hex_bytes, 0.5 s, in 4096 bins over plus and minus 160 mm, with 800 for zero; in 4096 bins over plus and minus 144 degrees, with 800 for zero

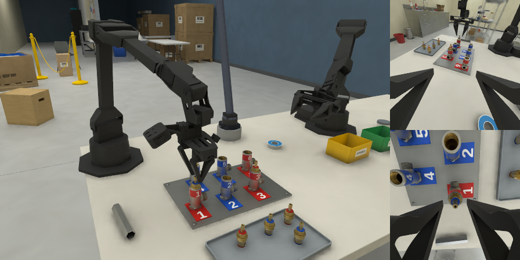R 2 339 556, 1 100 1, 43 0 -90, 37. L 349 281 826, -70 37 -60, -67 -6 74, 66. Camera 440, 0 37 93, 100 0 0

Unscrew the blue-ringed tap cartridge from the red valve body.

7EB80583A7F87FC7FB702800800800800800800000
